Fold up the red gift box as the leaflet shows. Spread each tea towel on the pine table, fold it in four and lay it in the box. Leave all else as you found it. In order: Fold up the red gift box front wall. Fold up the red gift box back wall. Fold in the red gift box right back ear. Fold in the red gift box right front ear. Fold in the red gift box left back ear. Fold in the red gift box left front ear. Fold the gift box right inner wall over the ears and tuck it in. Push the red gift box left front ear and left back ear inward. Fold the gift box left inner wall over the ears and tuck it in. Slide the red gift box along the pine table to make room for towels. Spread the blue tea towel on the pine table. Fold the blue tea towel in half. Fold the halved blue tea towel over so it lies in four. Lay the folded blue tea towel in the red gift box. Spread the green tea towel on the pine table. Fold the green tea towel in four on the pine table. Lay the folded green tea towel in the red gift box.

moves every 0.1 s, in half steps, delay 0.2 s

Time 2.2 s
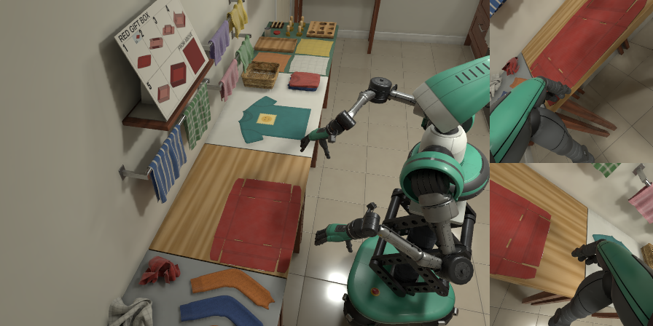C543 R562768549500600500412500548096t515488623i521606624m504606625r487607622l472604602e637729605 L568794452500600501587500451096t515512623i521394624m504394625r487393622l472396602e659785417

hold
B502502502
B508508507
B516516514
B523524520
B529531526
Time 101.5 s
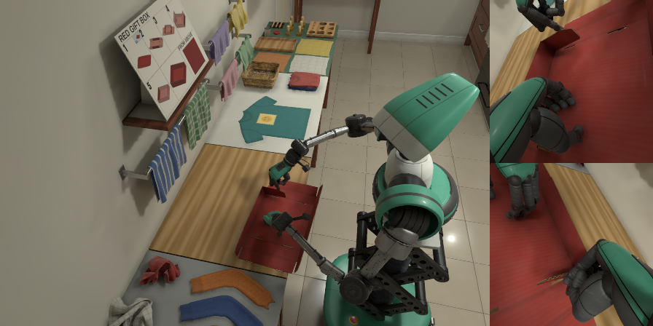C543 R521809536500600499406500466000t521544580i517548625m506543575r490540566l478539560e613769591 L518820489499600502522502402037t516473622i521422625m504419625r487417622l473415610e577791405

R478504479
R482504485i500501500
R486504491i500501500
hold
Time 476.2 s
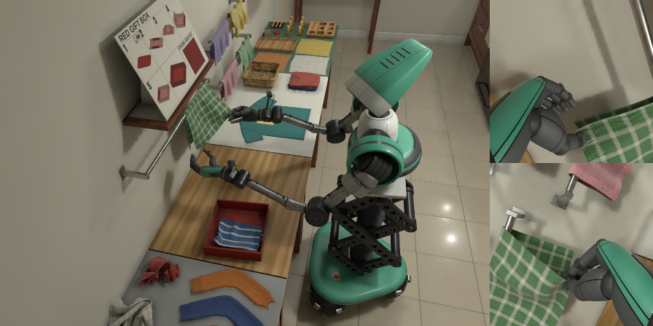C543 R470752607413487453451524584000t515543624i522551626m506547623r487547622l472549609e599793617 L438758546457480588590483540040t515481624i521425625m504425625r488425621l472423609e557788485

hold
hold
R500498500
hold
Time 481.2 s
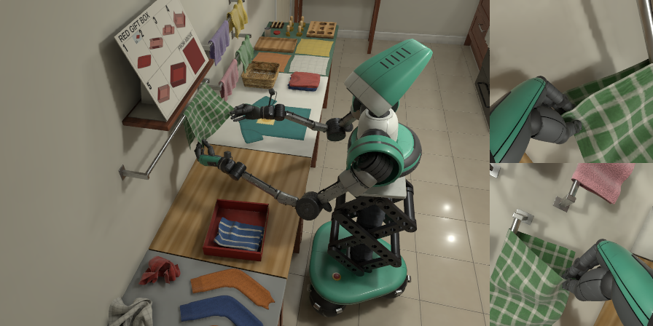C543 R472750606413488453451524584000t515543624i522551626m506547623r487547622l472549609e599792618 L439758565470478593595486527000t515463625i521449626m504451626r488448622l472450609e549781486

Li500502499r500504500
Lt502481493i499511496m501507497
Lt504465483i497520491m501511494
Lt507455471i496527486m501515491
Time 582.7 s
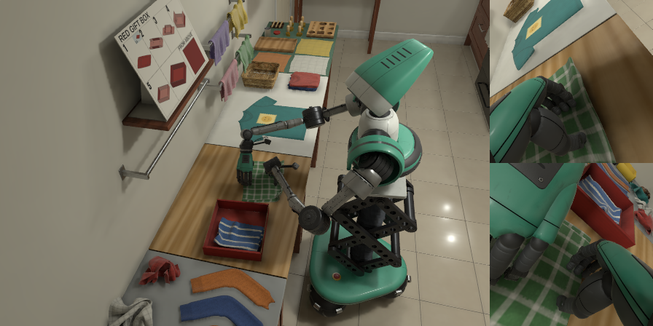C543 R488820564500600499489499401044t515517624i521576625m504576625r488577622l472579609e568765608 L521820564500600500494500400044t515483624i521424625m504424625r488423622l472421609e549774463

Rt500503500i500498500m500498501r500497500l500496500 Lt500497500i500502500m500502500r500503500l500503500
Rt500509500i500495500m500492500r500491500l500494500 Lt500492500i500508500m500508500r500506500l500505500
R502506501t500510500m500495500r500495500l501494500 Li500503500m500502500l500506500
Rt500505500i500495500m500495500r500495500l501494500 Lt502476494i500512497m500506498r500505500l500505500
Rt500504500i500495500m500495500r500496500l500495500 L500508497t504462485i500521494m500510497r500505500l500506500
R500508503t500503500i500495500 Lt505461482i499523493m501513497r500505500
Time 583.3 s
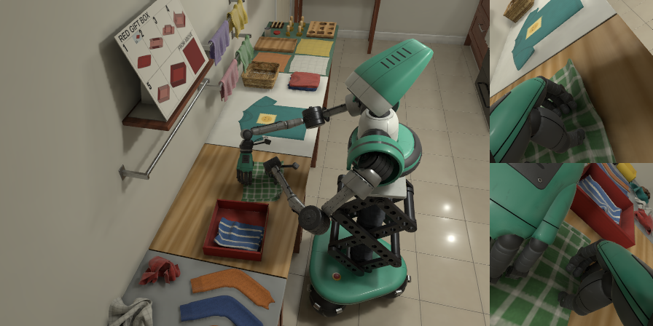C543 R488820564500600499489499401031t515525625i521571625m504570625r488570622l473572609e568765609 L521821564500600500494500400030t515474624i521429625m504428625r488429622l472427609e549774463

Rt501509498i500496499m500499500r500496500l500496500 Lt504475487i499517494m501511497r500505500l500505500
Rt502526492i500488497m500495498r500496500l500496500 Lt502485493i499514496m500507499r500506500l500505500
R500506500t504536485i499482494m500491497r500496500l500496500 L499506502t502490497i500512497r500505500l500506500
Rt503524490i499487496m500493498 Lt501496500i500509498m500503500r500505500l500505500
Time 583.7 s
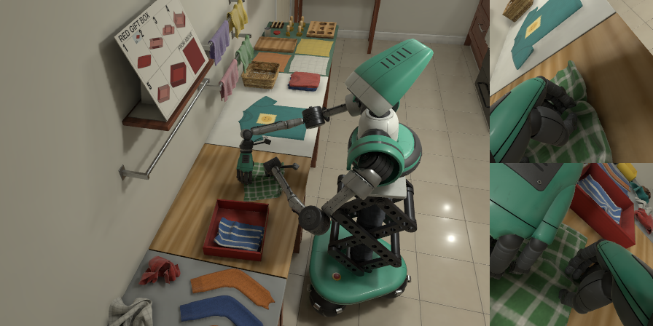C543 R488820564500600499489499401016t516534623i521565624m504566624r488565622l472567609e568765608 L521821564501600500494500400000t516452617i520439623m504439623r488436622l472434609e549775463

R500504500t501508497i500493498m500496500r500497500l500497500 Lt500501502i500506499m500502501r500504500l500504500
R499506502t500501500i500496499m500498500r500497500 Lt500505503i500504500m500501501r500504500l500503500
Rt499497502i500497500l500497500 Lt500507503i500503500l500503500
Rt499495502i500498500m500499500r500498500 L500506497t500506503r500502500
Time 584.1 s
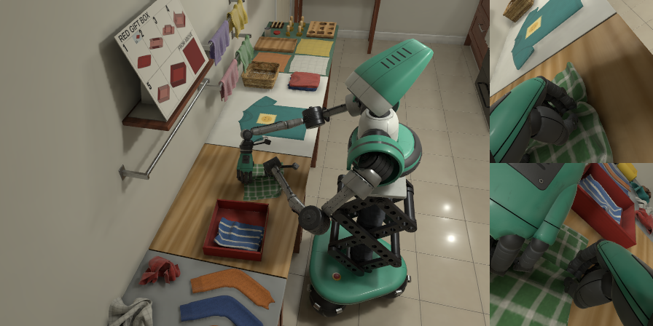C543 R489820564500600499489499401001t517545619i521560624m504562624r488561622l472563609e568765608 L521821564500600500494500400000t516455620i521441624m504440624r488442622l472439609e549775463

Rt499494503i500500501m500500501r500498500l500498500 Lt500506503i500500501r500502500l500502500
R500508503t499494502 L500508497t500505502m500499501
Rt499495502i500501501 Lt500504501l500501500
R500508503t499496501r500499500l501499500 Lm500500501r500501499l500502500
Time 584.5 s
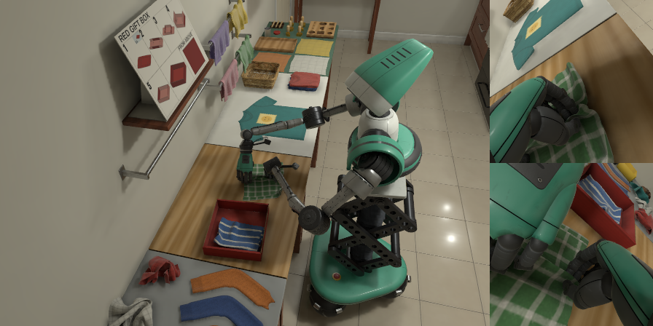C543 R488820564500600499489499401006t516539622i521560624m504561624r488558622l472560609e568765608 L521821564500600500494500400005t515461623i521442625m504441624r488444622l473442609e549775463

L500508497t500502501
Rt500497501 Lt500502501r500501500
Ri500502501l500499500
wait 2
R500508503t501508498i500497499m500498500r500499500 Lt501492498i500504499m500502500
Rt502522491i500490496m500494498 Lt503478491i500511496m500506498
Rt505534482i499482492m501490496 L500506497t505465481i499519491m501510495r500501500
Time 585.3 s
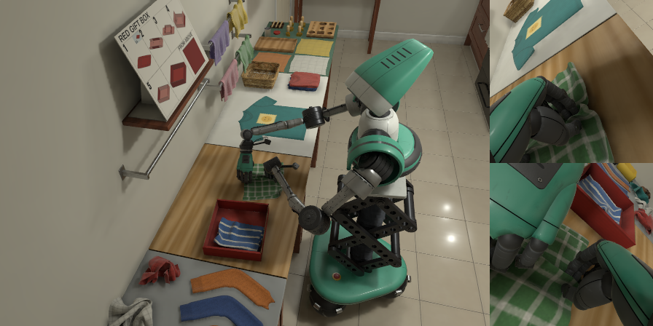C543 R488820564500600499489499401010t515536623i521560625m504561624r488558622l473559609e568765608 L521821564500600500494500400006t515463624i521442625m504441625r488445622l473444609e549775463

Rt505533480i499481491m501490496l500499500 Lt505465479i499521490m501511495l500501500
Rm501490496 L500508500
R500506500t505530482i501479491r500499500 Lr500501500
Rm500491496l500499500 L498506499t506466480i501522490r500502500l500501500
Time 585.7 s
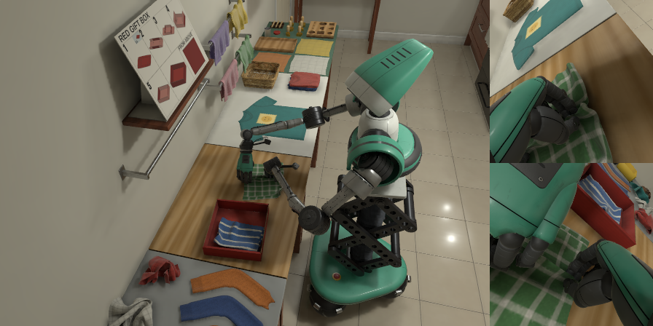C543 R489820564500600499489499401000t515545620i518559624m504558624r488557622l473558609e568765608 L521821564500600500494500400000t515457622i519443624m505443624r488446622l473444609e549775463

Rt506530482i503478491r500498500l500499500 Lm500511495l500501500
Rm500490496l500498500
R499508502m501490496r500498500 Lt506466479i500524489m500512495l500502500
Rt505530481i501477490 L501508498r500501500
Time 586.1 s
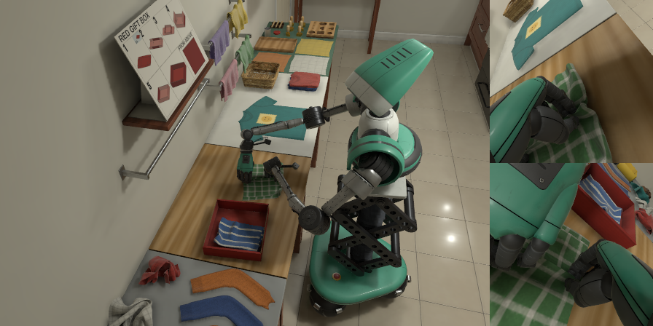C543 R489820564500600499489499401000t515546620i518560625m504557624r488555622l472557609e568765608 L521821564500600500494500400000t515456622i520443625m504443624r488448622l473445609e549774463

R502508501i500476490m501491496l500499500
hold
Rt505531481 Lt506465479m501511495
R502508501m500491496r500499500
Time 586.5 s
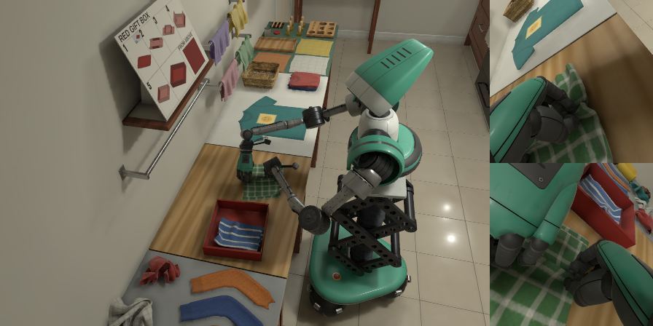C543 R488820564500600499489499401000t517546621i520559625m504556624r488554622l472555609e568765608 L521821564500600500494500400000t515456622i520443625m503444625r488449622l473447609e549774463

R502508501l500499500 Lr500501500
Rt503532480i497476489m501491496 Li499525489m502511495l500501500
Rm501491496r500499500 Lt506465478
R502506501i497476489 L500506500m501512494
R502502501t503532480l500499500 L501502498r500501500
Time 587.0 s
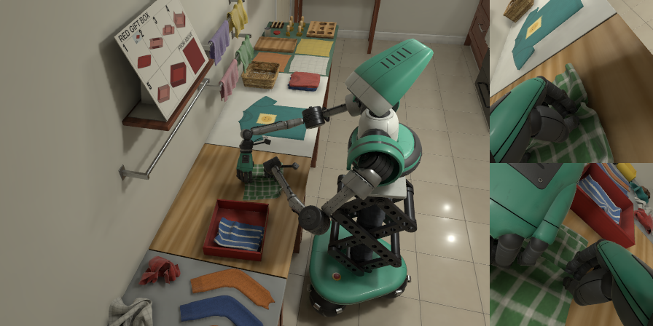C543 R488820564500600499489499401000t518546621i523558625m505555624r488553622l472554609e568765608 L521820564500600500494500400000t516456622i521443626m505445625r488450622l473448609e549774463

R502496501r500499500 L503494500500502500500l500501500
R502488501 L503486500t505465478i497525488
R500482500i498475489 L500482500
R500480500 L500478500
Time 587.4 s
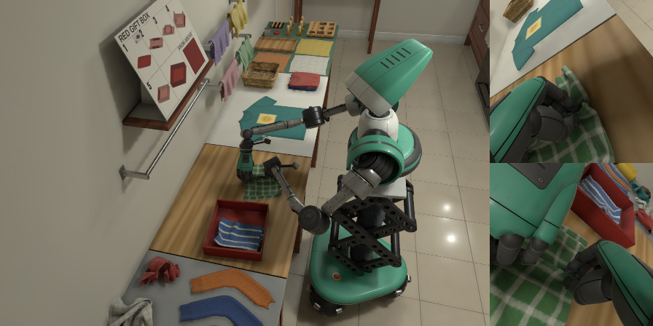C543 R489819564500600500489500401000t517547621i522559625m504554624r488552622l472553609e568765609 L521819564500600500493500400000t516455622i522443626m503447624r488450622l473449609e549774463

R500480500m501490496 L502478501
R500480500t505532479r500499500 L502478501
R500480500t505533479i499474488 L502480501
R500480500l500499500 L503480500
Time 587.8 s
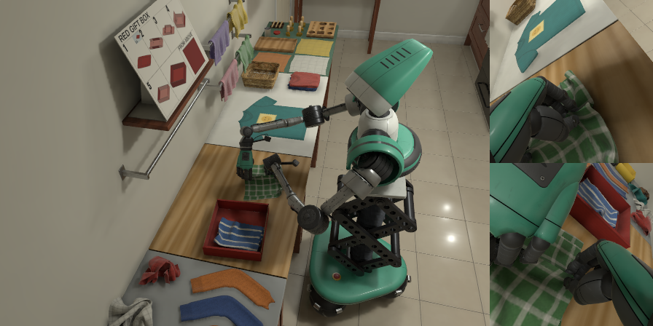C543 R489815564500600500489500401000t516546621i521559626m505554624r488551622l472553609e568764610 L521815564500600500493500400000t516455622i522443626m503447624r488450622l473449609e548773463

R500480500 L501480498
R500480500m500490495 L500480500
R500484500 L502482501
R499488502 L502488501
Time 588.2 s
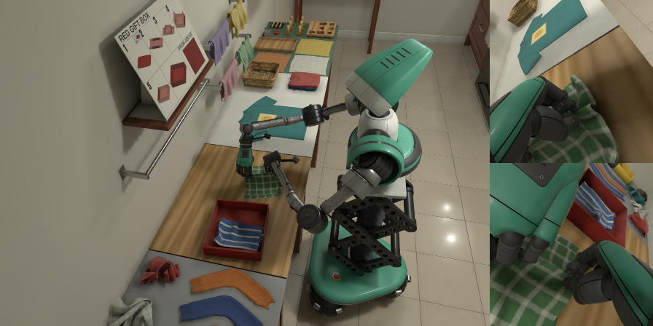C543 R489811564500600500489500401000t517546622i521559626m505554624r488551622l472552609e568763611 L521811564500600500493500400000t516455622i522443626m503447624r488450622l473449609e547772463

L500494500
R500498500
hold
hold
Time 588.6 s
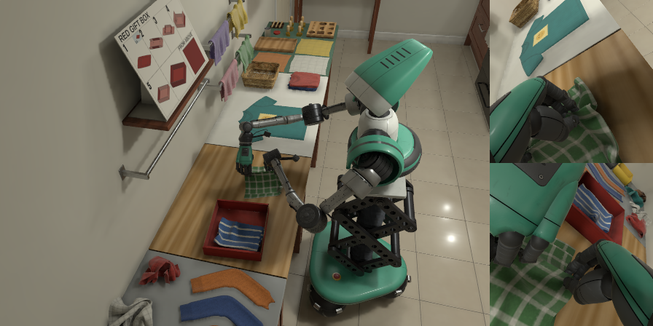C543 R489809564500600500489500401000t517546622i521559626m505554624r488551622l472552609e568763611 L521809564500600500493500400000t516455622i522443626m503447624r488450622l473449609e547771463

R500494500 L502494501
R500488500 L502488501
R500480500502500501500 L500480500
R500476500 L501476498
R500474500 L501472498
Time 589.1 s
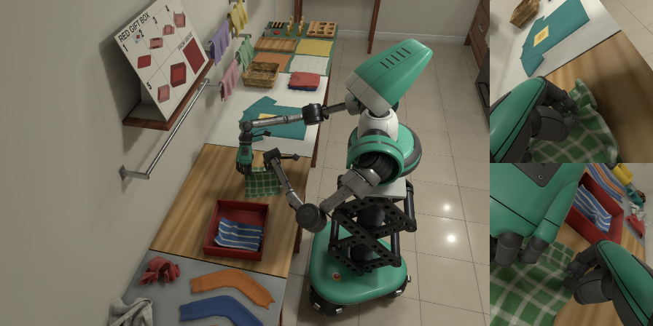C543 R489807564500600500489500401000t517546622i521559626m505554624r488551622l472552609e568762612 L521807564500600500493500400000t516455622i522443626m503447624r488450622l473449609e546771463

R500474500 L502472501
R500472500 L502474501
R500474500 L502476501
R500480500 L500480500
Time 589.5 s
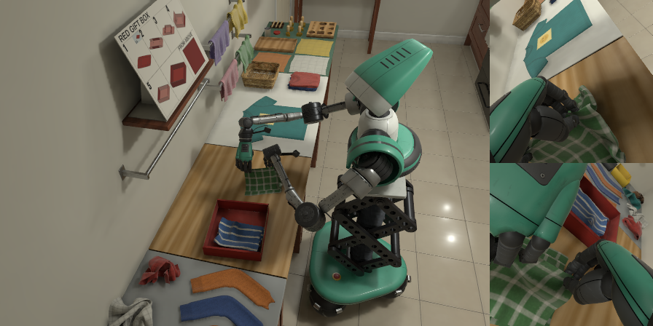C543 R489801564500600500489500401000t517546622i521559626m505554624r488551622l472552609e567761613 L521801564500600500493500400000t516455622i522443626m503447624r488450622l473449609e545769463

R500486500 L500484500
hold
hold
hold
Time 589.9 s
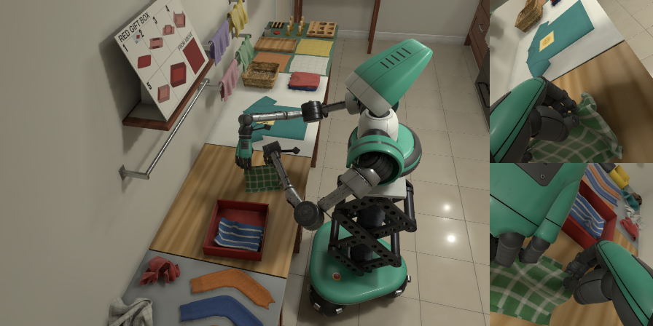C543 R489798565500600500489500401000t517546622i521559626m505554624r488551622l472552609e567760613 L521798564500600500493500400000t516455622i522443626m503447624r488450622l473449609e544768464

R500490497 L501490498500502500500
R500480497 L501478498
R498470499500502500500 L500466497
R498466499 L501460496500502500500
R498462499 L499458492
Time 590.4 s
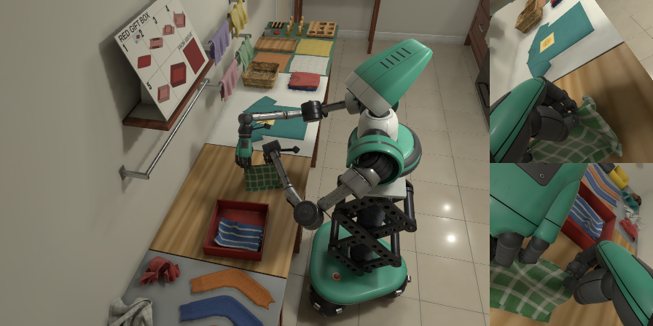C543 R489796564500600500489500401000t517546622i521559626m505554624r488551622l472552609e566759613 L521795564500600500492500400000t516455622i522443626m503447624r488450622l473449609e543767464

R498462496500502500500 L498458487500502500500
R496460492500504500500 L497458485500504500500
R496460489500506500500 L495458481500508500500
R494460485500508500500 L493460474500508500500
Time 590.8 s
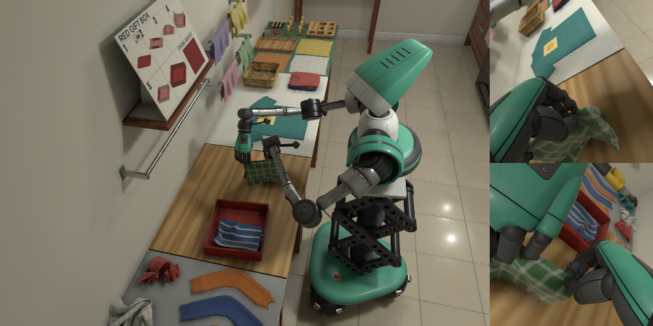C543 R488788564500600500488500401000t517546622i521559626m505554624r488551622l472552609e565756613 L520787562500600500490500400000t516455622i522443626m503447624r488450622l473449609e542763463

R493462481500508500500 L493460468500508500500
R492464475500508500500 L493466465500508500500
R491468474500508500500 L491470464498508499500
R491472474500508500500 L491474464498508499500
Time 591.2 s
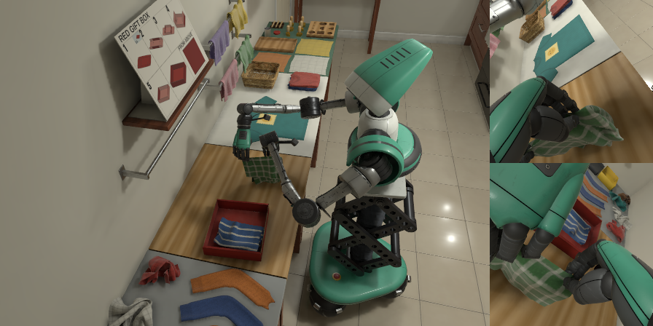C543 R487780560500600500483500402000t517546622i521559626m505554624r488551622l472552609e563752611 L519778556500600500485500401000t516455622i522443626m503447624r488450622l473449609e542760460

R490476471500510500500 L490478463500508500500
R490480468500510500500 L489482460500510500500
R489480467500510500500e492480485 L488482458500510500500
R489486467500508500500e492476488 L489486460500508500500e505486478
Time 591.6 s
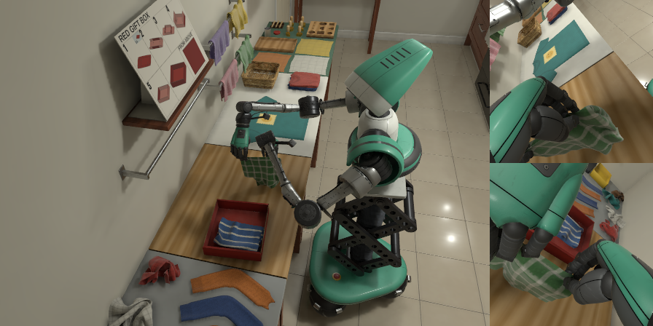C543 R485774554501600500476500403000t517546622i521559626m505554624r488551622l472552609e561749607 L517773548500600500479500402000t516455622i522443626m503447624r488450622l473449609e542758456

R489488470502508501500e494476492 L491490464499506502500e505486478
R492492475500506503500e495480493 L493494471497506500500
R494494482499504502500e497486495 L495496478498504499500
R496496492
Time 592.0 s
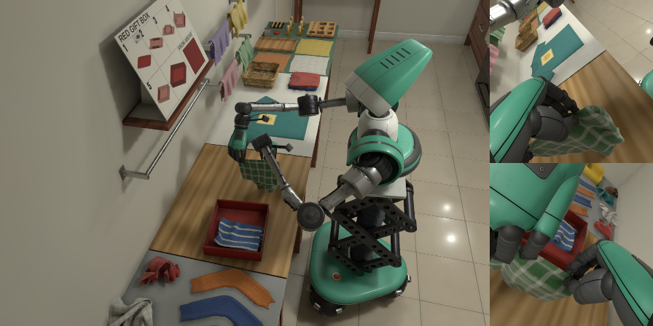C543 R483771547500600501470501404000t517547622i521559626m505554624r488551622l472552609e560744605 L514771540499600500473500404000t516455622i522443626m503447624r488450622l473449609e544755452

hold
hold
hold
hold
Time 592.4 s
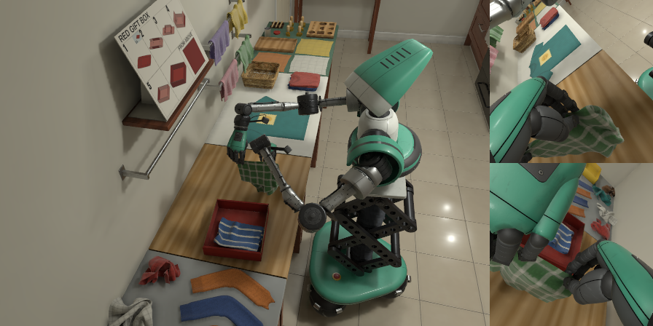C543 R483771545500600500469500405000t517546622i521559626m505554624r488551622l472552609e560743605 L514770538500600500472500404000t516455622i522443626m503447624r488450622l473449609e544755451

hold
hold
hold
hold
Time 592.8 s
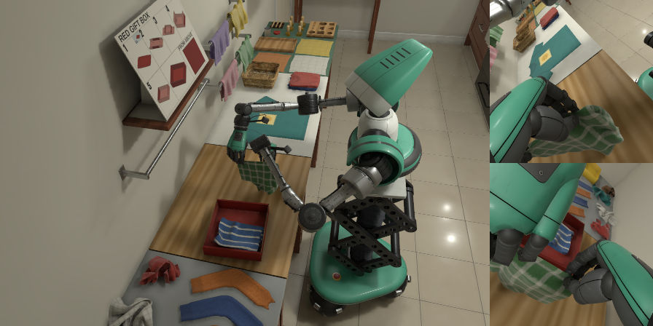C543 R483771545500600500469500405000t517546622i521559626m505554624r488551622l472552609e560743605 L514770538500600500472500404000t516454622i522443626m503447624r488450622l473449609e544755451

hold
hold
hold
hold
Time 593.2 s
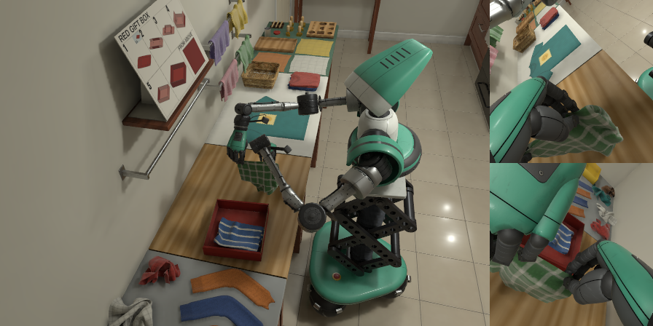C543 R483771545500600500469500405000t517546622i521559626m505554624r488551622l472552609e560743605 L514770538500600500472500404000t516454622i522443626m503447624r488450622l473449609e544755451

R502502501
R503504500 L501504498
R504508498 L501508498
R505510497 L498508499
R505508497 L498508499
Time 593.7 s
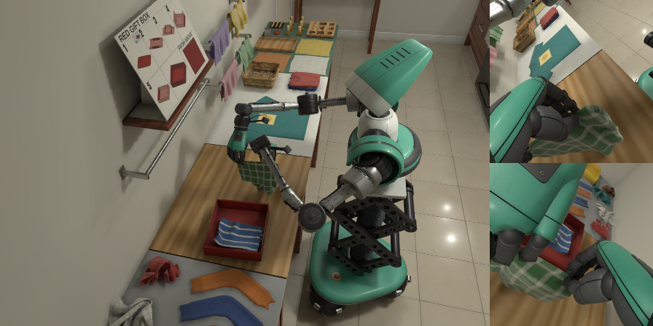C543 R483771545500600500469500405000t517546622i521559626m505554624r488551622l472552609e560744605 L514771538500600499472500404000t516454622i522443626m503447624r488450622l473449609e544755451

R504504498
hold
hold
hold
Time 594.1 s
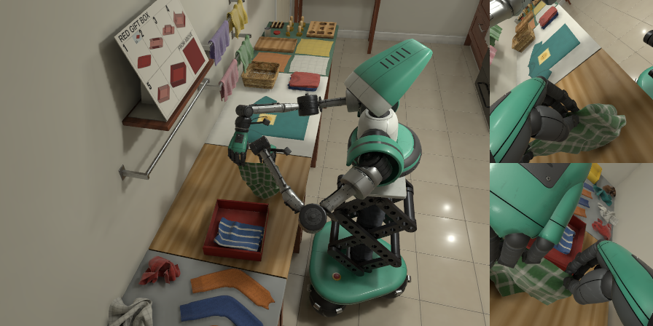C543 R484773545500600500469500405000t517546622i521559626m505554624r488551622l472552609e560745605 L514772538500600499472500404000t516454622i522443626m503448624r488450622l473449609e545756451

hold
hold
R502500504 L502500504 B500501500
R503500505 L503500505 B500502500
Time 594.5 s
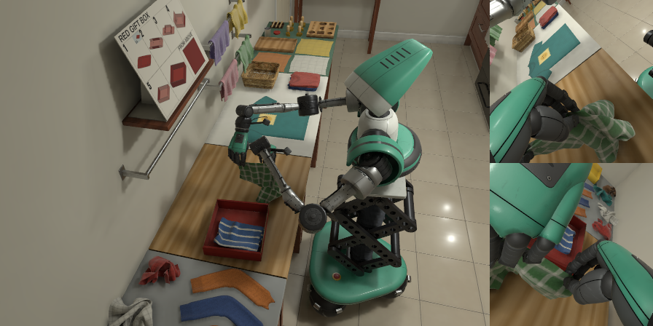C543 R484773545500600500469500405000t517546622i521559626m505554624r488551622l472552609e560745605 L514772538500600499472500404000t516454622i522443626m503448624r488450622l473449609e545756451

R504498508500502500500 L504498508 B501503501
R505498510 L505498510 B501505501
R505500512 L505500512500502500500 B501506501
R507502514 L507500514 B501507502
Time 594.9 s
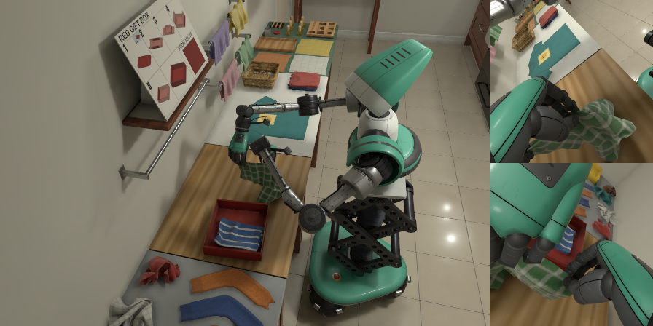C543 R484772545500600500469500405000t517546622i521559626m505554624r488551622l472552609e560746606 L514772538500600499472499404000t516454622i522443626m503448624r488450622l473449609e544756450

R509498518 L507498516 B502507502
R509498521 L507498519 B502508502
R509500521 L509500521 B502509502
R509500523500502500500 L512500523 B502511502
